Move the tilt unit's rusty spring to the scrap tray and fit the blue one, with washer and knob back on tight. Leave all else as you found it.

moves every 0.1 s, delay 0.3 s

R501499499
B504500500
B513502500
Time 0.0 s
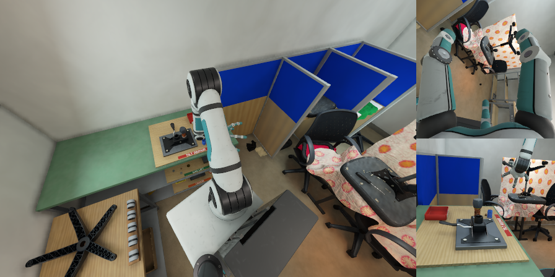C554 R546680386595529513520476405158t500410647i585472647m553573647r447573647l415472647e496565349

B524503500
B533504500
B538504501
B538505501
B533504500
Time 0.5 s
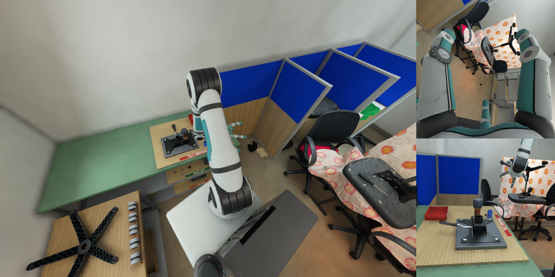C554 R546680387595529513520476405158t500410647i585472647m553573647r447573647l415472647e497565348

B524503500
B512501500
hold
hold
hold
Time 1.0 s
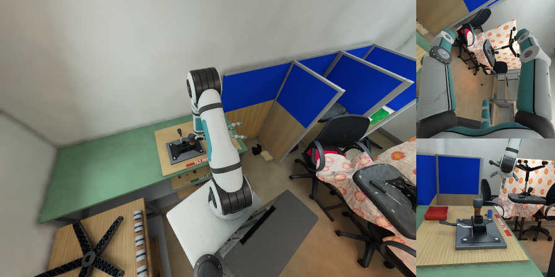C554 R547680385595529512520476405158t500410647i585472647m553573647r447573647l415472647e498565347

hold
hold
hold
hold
R501499499
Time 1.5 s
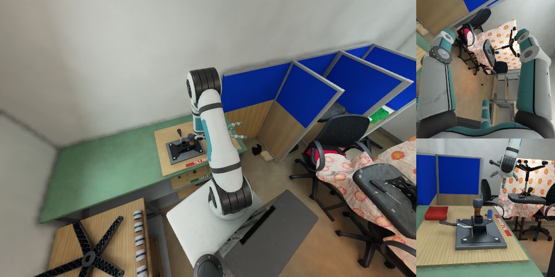C554 R546680387595529513520476405158t500410647i585472647m553573647r447573647l415472647e496565349

R499499499504502501500t500504500i496501500m498497500r502497500l504501500
R497500499509504503500t500507500i493502500m496494500r504494500l507502500
R495500500514507504500t500510500i491503500m494492500r506492500l509503500
R493499500519510506500t500510500i491503500m494492500r506492500l509503500
R490499500526514507500t500508500i490503500m494492500r506492500l510503500
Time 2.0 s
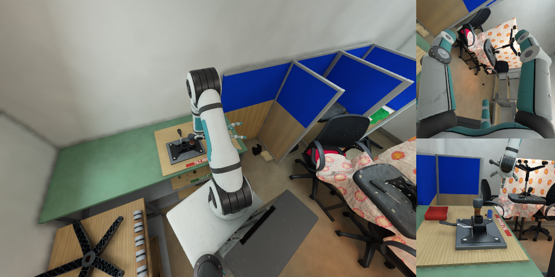C554 R545680386595530512517483403156t500414647i581473647m550569647r450569647l419473647e496565348

R487499500532518508500t500506500i490503500m494492500r506492500l510503500
R485499500535521509500t500505500i490504500m494491500r506491500l510504500
R484498501537522509500t500506500i490504500m494491500r506491500l510504500
R483498501537523508500t500507500i490504500m494491500r506491500l510504500
R483498501536525508500t500507500i490503500m493491500r507491500l510503500
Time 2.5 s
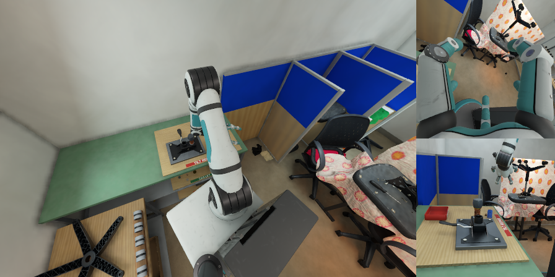C554 R539680386592540502487535407126t500427647i566478647m541556647r459556647l434478647e495562346

R482498502536526507500t500508500i489503500m493491500r507491500l511503500
R482498502535526506500t500508500i489503500m493491500r507491500l511503500
R482498502534527506500t500509500i489504500m493491500r507491500l511504500
R482498503534529506500t500508500i495502500m497496500r503496500l505502500
R482498503533530505500t500509500i495502500m497496500r503496500l505502500
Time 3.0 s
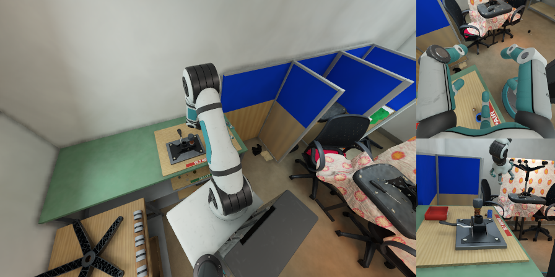C554 R528680387584554493447578466096t500439647i551484647m531543647r469543647l449483647e494559342

R481498503532530504500t500510500m498497500r502497500
R480498504531531504500t500503499i494502499m497495499r503495499l506502499
R480498504530532504500t500513497i479506494m487482494r513482494l521506494
R480498504529533504500t500503500i499500500m500499500r500499500l501500500
R480499504529534504500t500506499i496501499m497497499r503497499l504501499
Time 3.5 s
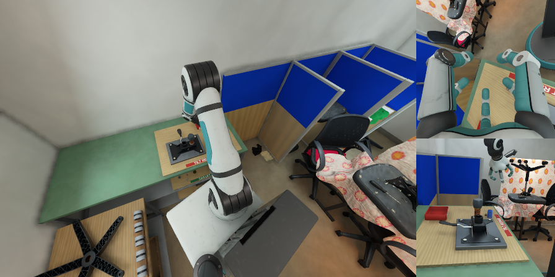C554 R517680389572568487445568548075t500452647i542487647m526536647r474536647l458486647e495556340

R479499504528535504500t500498501i510497502m506508502r494508502l490497502
R479499505526536504500
R479500505525536504500m504505501
R479500506524537503500
R479500506523538503500
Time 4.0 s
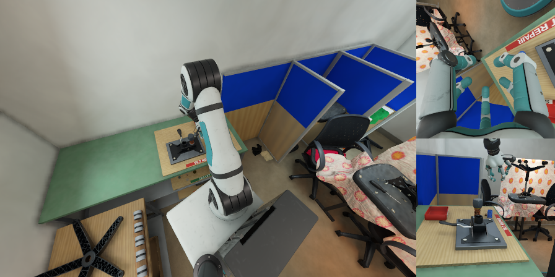C554 R504680392557581484493524597068t500457646i539487646m524533646r476533646l461487646e495554338

R479501506522539504500
R478501506520539505500r500501500
R478501507519540505500
R478502507518541505500
R478502507517541505500
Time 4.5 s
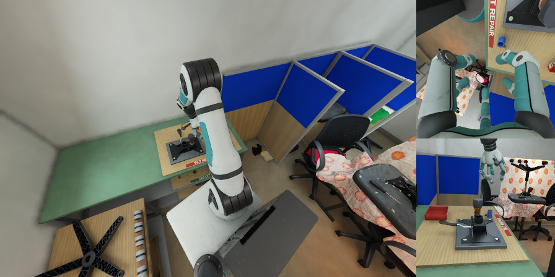C554 R491681396540591486561486578071t500456646i542487646m526535646r474535646l458486646e495553337

R478503508515541505500
R478503508514541506500
R478504508512542506500
R478504507511542507500
R478504508510541507500
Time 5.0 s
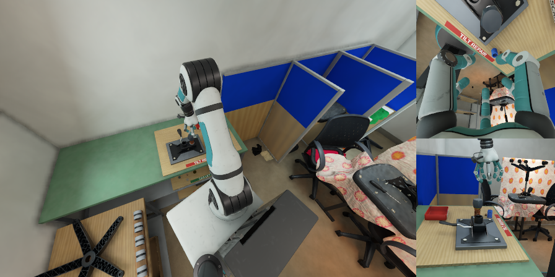C554 R477683400521597491598479505072t500456646i542486646m526535646r474536646l458486646e494553337

R480503507508539507500
R484503506506533506500
R488503505504525505500
R492502503503517504500
R495500502502512503500
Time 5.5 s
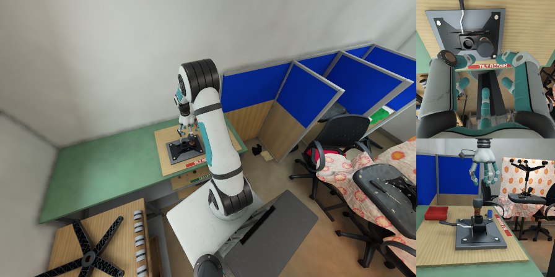C554 R465685405505600498576495435072t500456646i542486646m526535646r474536646l458486646e493554337

R498499500501506502500
hold
hold
hold
hold
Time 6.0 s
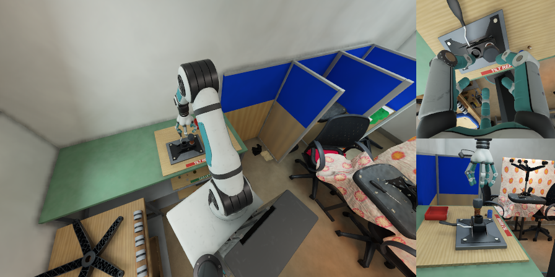C554 R462686406500600500562500421072t500456646i542486646m526535646r474536646l458486646e493554337

hold
hold
R502499499
hold
hold
R501499499
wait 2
R502502500500501500500
R504505502
R507511505500501500500
R509517507500502500500
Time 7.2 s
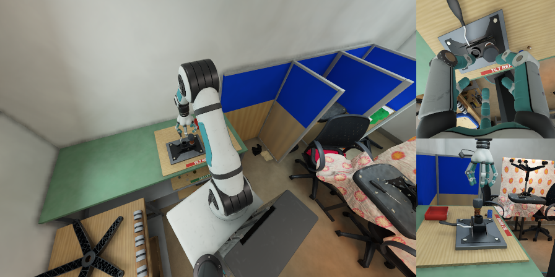C554 R463687406500600500561500421072t500456646i542486646m526535646r474536646l458486646e493554337

R508523506500502500500
R506526504500502500500
R504528501
R502528500
R501525499
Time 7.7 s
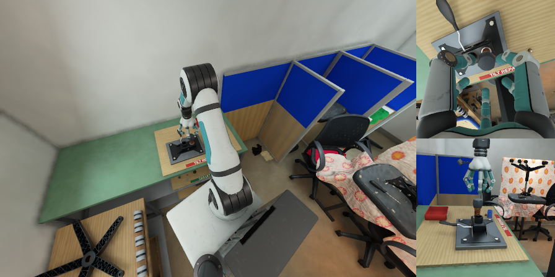C554 R466697409500600500559500419072t500456646i542486646m526535646r474536646l458486646e493561344

R501520499
R501513499
R501508500
hold
R500501499
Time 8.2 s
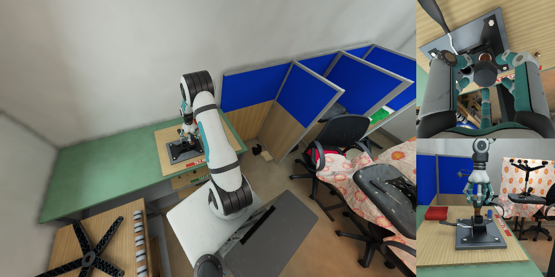C554 R466710409500600500558500419072t500456646i542486646m526535646r474536646l458486646e491568349

R500499499
hold
hold
hold
Rt500503500i497501500m498498500r502497500l503501500
Rt500507500i494502500m496495500r504495500l506502500
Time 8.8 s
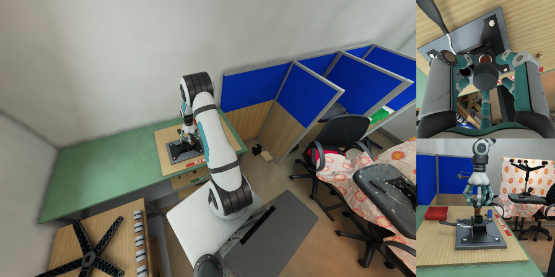C554 R466711409500600500559500419072t500456646i542487646m526535646r474536646l458486646e491569350

Rt500510500i491503500m494492500r505492500l509503500
Rt500511500i490503500m493491500r506491500l510503500
Rt500505500i495502500m497496500r503496500l505502500
Rt500508497i488504496m493490496r507490496l512504496
Rt500518491i475508487m485479487r515479487l525508487
Rt500529483i463512475m477469475r523469475l537512475
Rt500529482i462512473m477468473r523468473l538513473
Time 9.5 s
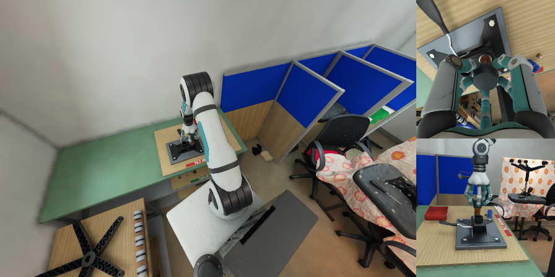C554 R466711409500600500559500419049t500468647i532490646m519526646r481527646l468490647e491569349

Rt500529483i463513474m478468474r523468474
Rt500528484r522468475l537512475
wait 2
R501498499500494500500
R501498499500487500500
R501498499500479500500
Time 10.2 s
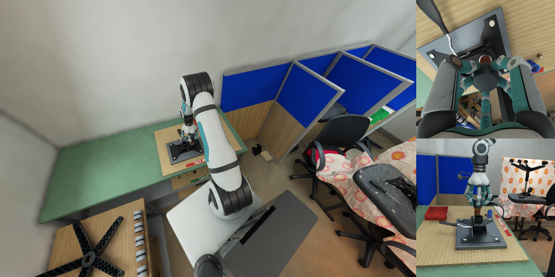C554 R466711409500600500559500419044t500470645i529490645m517524645r483525645l471490645e491569349

R501498499500470500500
R501498499500460500500
R501498499500453500500
R501497498500450500500
R501497498500449500500i463512475m479468475l537513475
